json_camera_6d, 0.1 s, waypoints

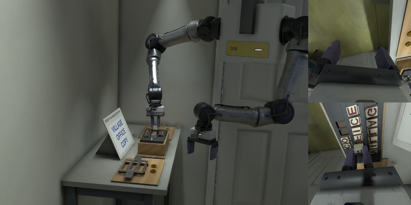R 8 124 1910, 2 100 6, -99 1 15, 19. L 196 209 1420, -3 98 19, -79 -15 60, 94. Base. Camera 612, 3 -98 -19
{"right": {"position": [0.008, 0.124, 1.910], "rotation": [-0.154, 0.063, -0.986, -0.988, 0.007, 0.155], "gripper": 0.019}, "left": {"position": [0.196, 0.209, 1.420], "rotation": [-0.617, 0.132, -0.776, -0.786, -0.146, 0.600], "gripper": 0.094}, "base": [0.000, 0.000, 0.000]}

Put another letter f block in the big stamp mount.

{"right": {"position": [0.008, 0.134, 1.912], "rotation": [-0.137, 0.060, -0.989, -0.990, 0.013, 0.138], "gripper": 0.000}, "left": {"position": [0.196, 0.208, 1.420], "rotation": [-0.617, 0.132, -0.776, -0.786, -0.146, 0.600], "gripper": 0.094}, "base": [0.000, 0.000, 0.000]}
